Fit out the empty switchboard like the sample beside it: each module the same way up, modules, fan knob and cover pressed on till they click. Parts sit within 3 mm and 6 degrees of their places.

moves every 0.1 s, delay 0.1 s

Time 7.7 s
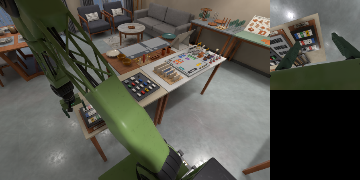C545 R400682373500600500418500443104e429508353 E465546

hold
B500500495
B500500483
B500500467
B500500452
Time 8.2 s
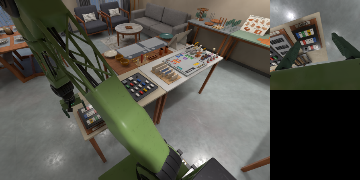C545 R400682374500600500418500443104e429508353 E465546

B500500440
B500500433
B500500431
B500500434
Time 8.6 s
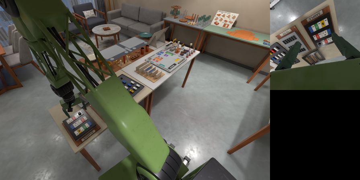C545 R400682373500600500418500443104e426508350 E465546

B500500441
B500500452
B500500466
B500500482
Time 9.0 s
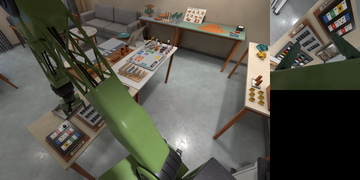C545 R400682373500600500418500443104e428508352 E465546

hold
hold
hold
hold
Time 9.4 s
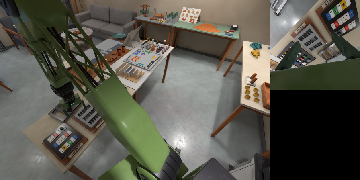C545 R400682373500600500418500443104e429508353 E465546

hold
E510501
E535505
E564509
E584512
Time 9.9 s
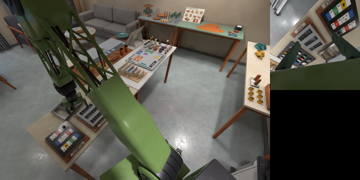C545 R411682381500600500414500449104e438508358 E470546

E582512
E559508
hold
hold
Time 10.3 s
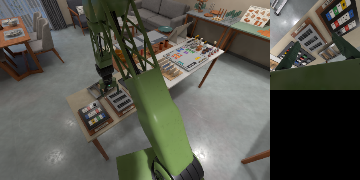C548 R462681402500600500402500479104e481507372 E488549

hold
hold
hold
hold
R509506512500504500460
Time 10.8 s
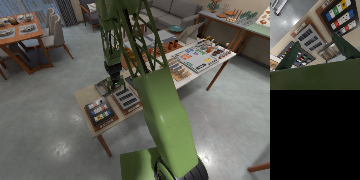C548 R467681403500600500402500481104e485507372 E489549

R518512525500509500460
R526518536500514500460
R529520540500518500466
R533523545500520500500
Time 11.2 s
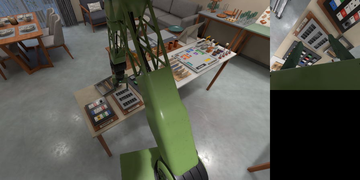C548 R477687417500600500400500501067e492514384 E489549

R535527549500520500500
R536528550501520500500
R536529549501520500500
R535530548501519500500
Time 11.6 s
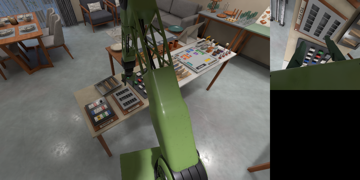C548 R492700439500600500405500531060e504528401 E489549

R534532547500519500500
R533535546500520500500
R532537544501520499500
R528538539501520499500
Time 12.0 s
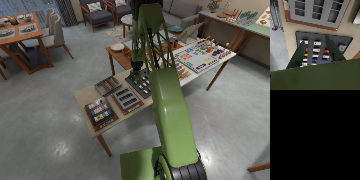C548 R507715459500600499419500558060e515545415 E489549

R524538533501519500500
R517536524501517500500
R511532516501514500500
R505524508501509500500
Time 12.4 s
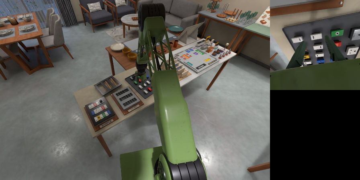C548 R514729469500600499434500576060e521557423 E489549

R503517504501504500500
R501509501
R500503500500500500500
hold
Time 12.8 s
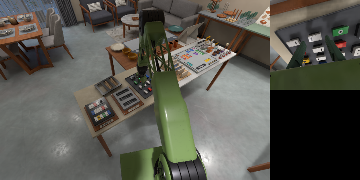C548 R516735471500600500439500579060e522565427 E489549

hold
R499507500
R499514499500499500500
R499517499
R500514500500500500477
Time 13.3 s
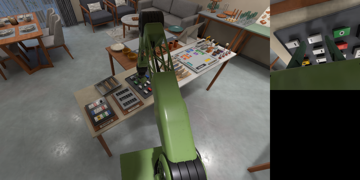C548 R515738471500600500439500579060e521567428 E489549

R500509500
hold
hold
hold
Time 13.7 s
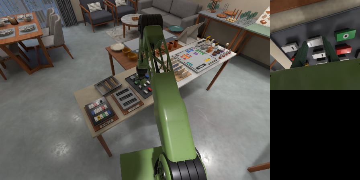C548 R515742470500600500439500579044e521571429 E489549

hold
R500500500500500500493
hold
hold
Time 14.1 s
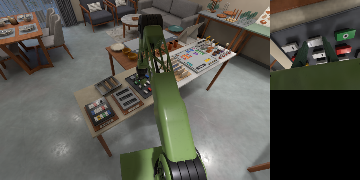C548 R515742471500600500439500579044e521571430 E489549

hold
hold
R500485500
R498470497
R491463486
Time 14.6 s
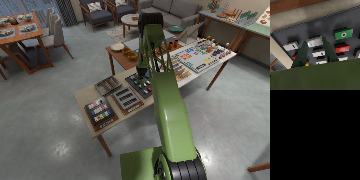C548 R515738470500600500439500579043e521569428 E489549

R482468473500501500500
R473479461
R467489452500502499500
R465497449
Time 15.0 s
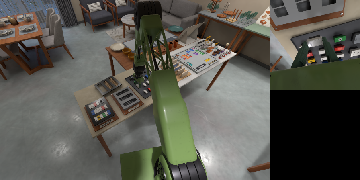C548 R506726457500600501440499580043e515554421 E489549

R465500449499502500500
R466500449
R466500449499502500500
R467500452500502500500
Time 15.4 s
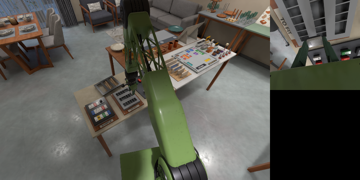C548 R491726435500600501442500581043e500549414 E489549

R470500456500502500500
R476501463
R481501471499501500500
R488503482
